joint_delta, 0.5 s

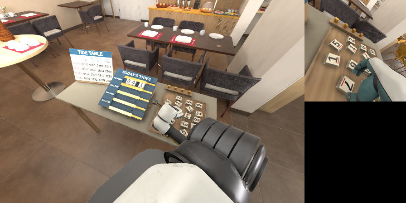R joints -22 21 130 -19 -106 86, 243 -391 61, -1 0 -100, 12 -99 0, 50, tips 15 14 124, 24 79 125, 7 79 125, -10 40 66, -22 39 60. Torso joints 359. Base. Head -40 50. Camera 61 -53 674, 47 -41 -78, -64 -77 2

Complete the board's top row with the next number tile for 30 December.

R497492495489503507499t500500500i500500500r500500500l500500500 B500500500 E501500
